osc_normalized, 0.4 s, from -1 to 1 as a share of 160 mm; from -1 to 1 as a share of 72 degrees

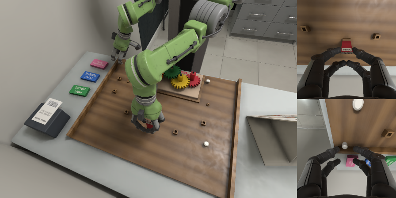R 328 -293 66, 3 -41 -91, 100 7 0, 34, tips 18 -25 147, 18 25 146, -18 24 147, -18 -25 146. L 657 0 89, 17 0 -98, 0 100 0, 23, tips 19 20 146, 18 -19 146, -18 -8 142, -18 7 142. Base. Camera 838 122 596, -48 -26 -84, -35 93 -9

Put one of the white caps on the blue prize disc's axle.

[-0.025, -0.099, -0.049, 0.000, 0.003, -0.033, 0.47, 0.000, 0.000, 0.000, 0.000, 0.000, 0.000, 0.000, 0.000, 0.000, 0.000, 0.000, 0.000, 0.000, 0.000, 0.000, 0.000, 0.000, 0.000, 0.87, 0.000, 0.000, 0.000, 0.000, 0.000, 0.000, 0.000, 0.000, 0.000, 0.000, 0.000, 0.000, 0.000, 0.000, 0.000]
